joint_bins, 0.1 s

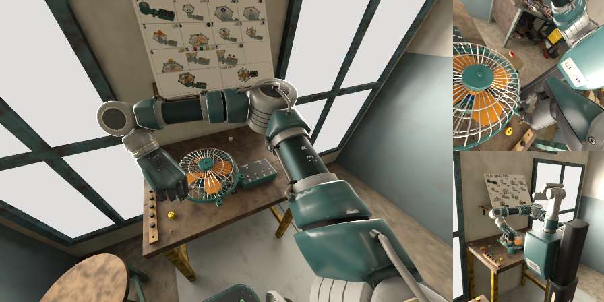R joints 101 15 -95 94 131 -111 -128, 344 13 142, 2 2 -100, -86 -51 -3, 9, tips 15 29 124, 15 64 126, 6 43 72, -10 41 65, -21 39 58. Torso joints 562. Base. Head -21 43. Camera 70 -31 498, 71 -26 -66, -36 -93 -2

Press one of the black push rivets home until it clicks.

129 129 127 129 129 129 128 24 128 128 128 128 128 128 128 128 128 128 128 128 128 128 128 127 128 128 128 128 128
